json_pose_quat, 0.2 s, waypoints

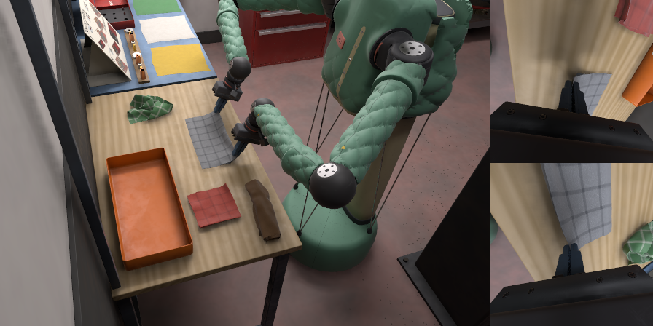R 592 -163 887, 43 1 -90, 90 0 43, 3. L 590 99 885, 43 0 -90, 90 0 43, 2. Base. Camera 966 1176 2011, -25 -65 -72, -95 31 5
{"right": {"position": [0.592, -0.163, 0.887], "rotation": [0.153, 0.689, 0.690, 0.161], "gripper": 0.003}, "left": {"position": [0.590, 0.099, 0.885], "rotation": [0.158, 0.691, 0.688, 0.157], "gripper": 0.002}, "base": [0.000, 0.000, 0.000]}

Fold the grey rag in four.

{"right": {"position": [0.578, -0.164, 0.878], "rotation": [0.174, 0.684, 0.685, 0.180], "gripper": 0.000}, "left": {"position": [0.576, 0.100, 0.877], "rotation": [0.178, 0.686, 0.683, 0.177], "gripper": 0.000}}
